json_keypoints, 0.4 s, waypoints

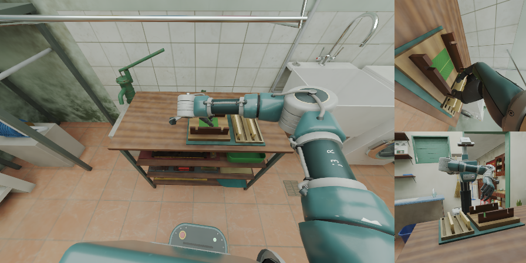R 572 -14 126, 2 -61 -79, 99 12 -7, 5, tips 21 30 125, 21 65 125, 5 34 76, -9 33 68, -19 34 61. Base. Camera 130 7 594, 62 7 -78, 11 -99 0
{"arm": {"points": [569.9, 59.3, 221.5, 560.0, -15.2, 127.1, 584.8, -12.1, 125.3], "thumb": [21.0, 29.5, 124.8], "index": [21.2, 64.8, 125.2], "middle": [5.2, 34.3, 75.6], "ring": [-8.9, 32.8, 67.7], "little": [-19.3, 34.2, 60.5]}, "base": [0.0, 0.0, 0.000]}

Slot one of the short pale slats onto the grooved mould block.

{"arm": {"points": [564.2, 5.2, 228.1, 583.7, -61.1, 129.2, 603.9, -47.9, 127.3], "thumb": [20.8, 29.4, 124.8], "index": [21.2, 65.0, 125.2], "middle": [5.2, 34.3, 75.5], "ring": [-9.0, 32.8, 67.7], "little": [-19.1, 34.2, 60.7]}}
